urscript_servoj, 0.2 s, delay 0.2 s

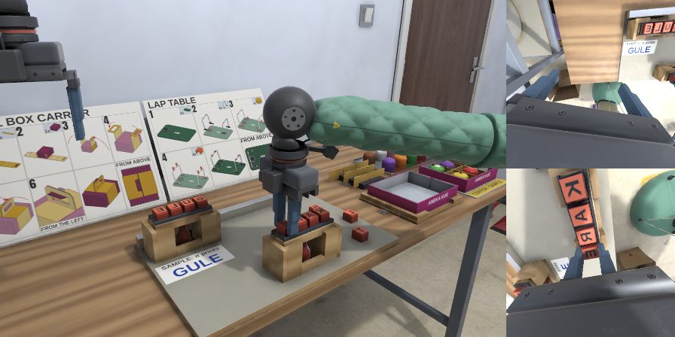R joints 58 21 -74 104 -119 99 149, 671 73 893, 1 0 -100, -95 -30 0, 27. L joints 61 69 -54 113 84 -101 40, 680 456 1097, 0 0 -100, 0 -100 0, 110. Torso joints 753. Camera 122 310 1227, 89 -28 -35, -30 -95 -1
servoj([1.0174, 0.3671, -1.2958, 1.8159, -2.0711, 1.7335, 2.6003]) # right
rq_move(193) # right
servoj([1.0663, 1.2108, -0.9494, 1.9701, 1.4623, -1.7663, 0.6937]) # left
rq_move(0) # left
set_torso([0.753])

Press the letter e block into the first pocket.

servoj([1.0135, 0.3660, -1.2977, 1.8094, -2.0700, 1.7300, 2.5971]) # right
rq_move(255) # right
servoj([1.0686, 1.2079, -0.9492, 1.9652, 1.4630, -1.7694, 0.6917]) # left
set_torso([0.752])
